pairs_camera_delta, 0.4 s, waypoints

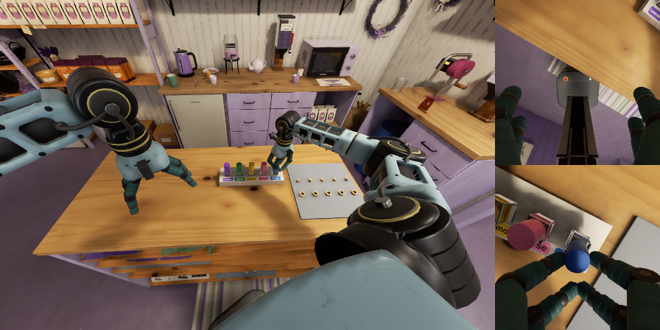R 140 4 731, 0 68 73, 88 -35 32, 21, tips 18 -19 131, 19 19 131, -19 5 130, -19 -6 130. L -200 58 390, 0 68 73, 84 -39 37, 112, tips 19 66 131, 19 -66 131, -19 -66 131, -19 66 131. Head -33 47. Camera 637, 0 -68 -73

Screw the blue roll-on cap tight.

R: position x=-7 y=+2 z=-1 rotation rx=-0.4 ry=+14.4 rz=+15.4 grip=-15 thumb thumb_x=+0 thumb_y=+11 thumb_z=-3 index index_x=+0 index_y=-19 index_z=-8 middle middle_x=+0 middle_y=-15 middle_z=-8 ring ring_x=+0 ring_y=+15 ring_z=-8 | L: position x=+0 y=+0 z=+0 | head pan=+0.8 tilt=+0.1
